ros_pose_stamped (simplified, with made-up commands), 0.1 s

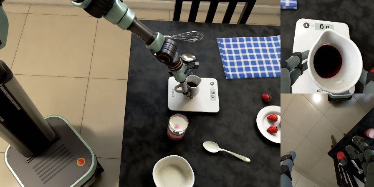R 657 -237 402, 0 0 -100, 0 100 0, 126, tips 0 -75 146, 12 74 147, -12 74 147. L 388 636 68, 47 24 -85, 66 -74 15, 65, tips 0 42 146, 12 -40 147, -12 -40 147. Camera 699 64 1182, -34 31 -89, 67 74 0
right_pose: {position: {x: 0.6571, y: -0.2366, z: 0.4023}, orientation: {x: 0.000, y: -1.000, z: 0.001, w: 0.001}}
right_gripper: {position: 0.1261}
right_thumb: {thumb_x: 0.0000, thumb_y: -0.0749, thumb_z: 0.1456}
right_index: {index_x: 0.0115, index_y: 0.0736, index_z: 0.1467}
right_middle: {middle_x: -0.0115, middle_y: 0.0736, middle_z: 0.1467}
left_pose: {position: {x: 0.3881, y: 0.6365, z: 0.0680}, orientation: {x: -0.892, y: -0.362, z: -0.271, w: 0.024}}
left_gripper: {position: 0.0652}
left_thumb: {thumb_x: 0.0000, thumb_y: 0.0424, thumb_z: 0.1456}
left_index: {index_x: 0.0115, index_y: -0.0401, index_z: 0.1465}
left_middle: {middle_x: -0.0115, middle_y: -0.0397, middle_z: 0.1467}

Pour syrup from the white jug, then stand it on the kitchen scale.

right_pose: {position: {x: 0.6565, y: -0.2367, z: 0.4025}, orientation: {x: 0.000, y: -1.000, z: 0.001, w: 0.001}}
left_pose: {position: {x: 0.3884, y: 0.6357, z: 0.0627}, orientation: {x: -0.891, y: -0.363, z: -0.271, w: 0.024}}
left_gripper: {position: 0.0505}
left_thumb: {thumb_x: 0.0000, thumb_y: 0.0177, thumb_z: 0.1407}
left_index: {index_x: 0.0115, index_y: -0.0205, index_z: 0.1435}
left_middle: {middle_x: -0.0115, middle_y: -0.0191, middle_z: 0.1434}
